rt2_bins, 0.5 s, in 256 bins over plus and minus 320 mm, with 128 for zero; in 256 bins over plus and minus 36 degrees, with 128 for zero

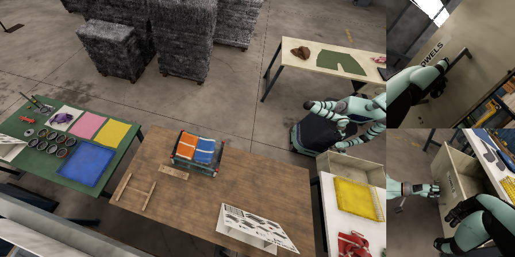R 411 -178 830, -14 0 -99, 71 70 -10, 30, tips 13 18 104, 17 61 105, 3 61 105. L 532 19 615, 90 -1 -43, -43 -1 -90, 0, tips 46 -84 65, 20 -56 73, 4 -50 68. Base. Camera 1563 -1294 2125, -51 -15 -85, -31 95 2

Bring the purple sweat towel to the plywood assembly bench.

0 128 128 128 128 128 128 159 128 128 128 128 128 128 128 128 128 128 128 128 128 128 128 255 128 128 128 128 128 128 128 128 128 122 128 128
